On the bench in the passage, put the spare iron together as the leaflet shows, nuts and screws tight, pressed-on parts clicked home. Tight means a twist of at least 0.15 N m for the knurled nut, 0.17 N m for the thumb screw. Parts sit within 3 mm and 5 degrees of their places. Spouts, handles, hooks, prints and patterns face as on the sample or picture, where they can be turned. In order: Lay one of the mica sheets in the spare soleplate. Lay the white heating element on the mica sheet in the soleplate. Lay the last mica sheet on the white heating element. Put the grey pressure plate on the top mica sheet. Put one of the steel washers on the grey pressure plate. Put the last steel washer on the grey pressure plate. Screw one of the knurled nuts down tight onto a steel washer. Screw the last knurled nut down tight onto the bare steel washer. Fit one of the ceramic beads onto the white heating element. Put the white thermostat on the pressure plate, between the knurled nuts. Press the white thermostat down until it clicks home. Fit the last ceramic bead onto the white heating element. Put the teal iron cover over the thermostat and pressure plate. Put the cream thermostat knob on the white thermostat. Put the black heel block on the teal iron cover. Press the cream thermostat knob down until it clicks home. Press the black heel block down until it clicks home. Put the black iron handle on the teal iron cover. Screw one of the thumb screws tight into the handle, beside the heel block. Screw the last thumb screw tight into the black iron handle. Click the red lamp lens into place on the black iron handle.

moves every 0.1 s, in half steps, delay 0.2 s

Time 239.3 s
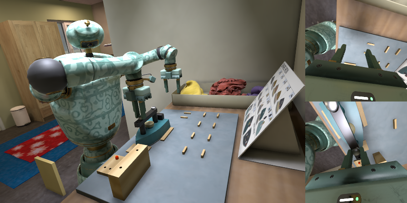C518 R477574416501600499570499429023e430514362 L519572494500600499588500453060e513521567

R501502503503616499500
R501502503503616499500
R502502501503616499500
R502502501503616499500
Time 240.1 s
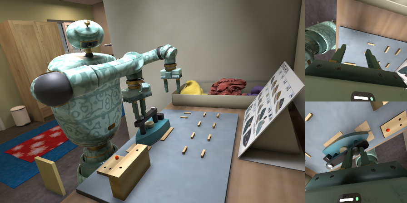C518 R477574416500600499418499443023e431523361 L519572494500600499588500453060e513521567

R503502499501616498500
R501502498501616498500
R501502498501616498500
R501502498501608498500
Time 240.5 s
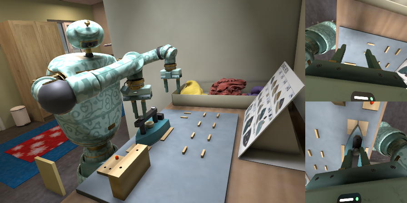C518 R477574416499600500403499525023e432529361 L519572495500600499588500453060e513521567

R501502498501568498500
R501502498501524498500
hold
hold
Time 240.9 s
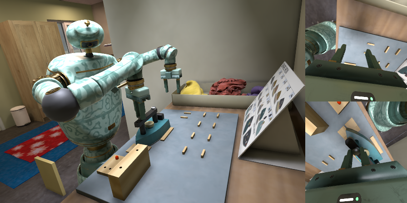C518 R478574416500600501444499583023e432534361 L519572495500600499588500453060e513521567

R499502497501500498515
hold
hold
hold
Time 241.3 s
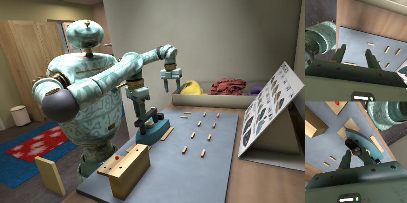C518 R478574416500600501445499584038e432534361 L519572494500600499588500453060e513521567

R499496502498476499500
R499494502498430499500
R499494502500398500500
R497496501500390500500
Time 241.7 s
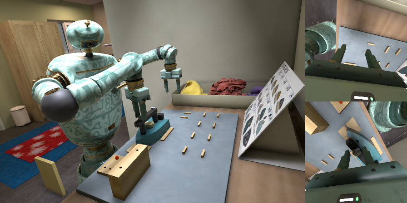C518 R478574416501600501433500574038e432534361 L519572494500600499588500453060e513521567

R497498501498388499500
R497500501498388499500
R497500501498388499500
R497498501500388500500
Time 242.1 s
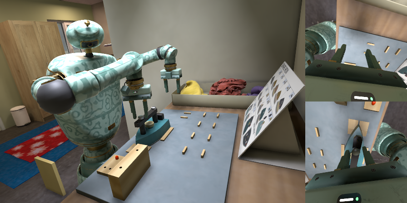C518 R477573416500600500400500500038e431527361 L519572494500600499588500453060e513521567

R498498499500388500500
R498498499500390500500
R498500499500388500500
R500498500500388500500
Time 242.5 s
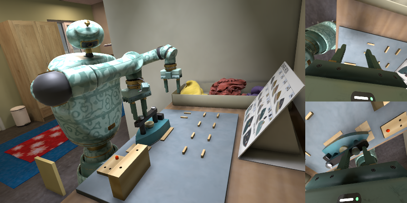C518 R477574416500600500434500425038e431522361 L519572494500600499588500453060e513521567

R500498500500388500500
R498500499498390499500
R498500499498388499500
R498498499500388500500
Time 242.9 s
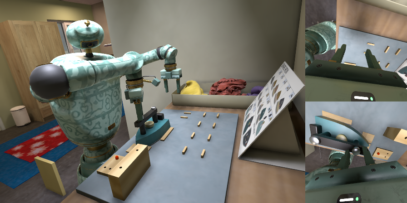C518 R477573416500600500512500401038e430517361 L519572494500600499588500453060e513521567

R500498500500390500500
R500498500500388500500
R500498500499388502500
R500500500499388502500
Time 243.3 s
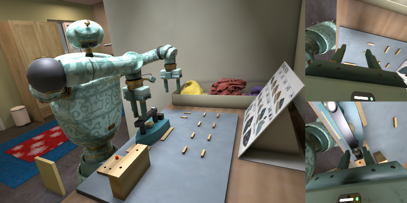C518 R477573416501600499582499443038e429513362 L519572494500600499588500453060e513521567

R500500500500388500500
R500500500500388500500
R500498500500388500500
R499498502500388500500
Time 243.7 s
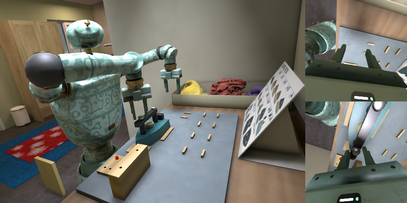C518 R477574416501600500597499524038e429510363 L519572494500600499588500453060e513521567

R499500502499390502500
R500498500500390500500
R500498500500390500500
R499500502498388499500
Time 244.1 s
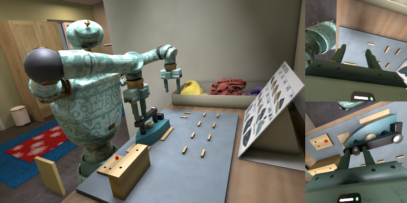C518 R477574416501600500555500584038e428508364 L519572494500600499588500453060e513521567

R499500502498414499500
R498498499500460500500
R498498499500490500477
hold
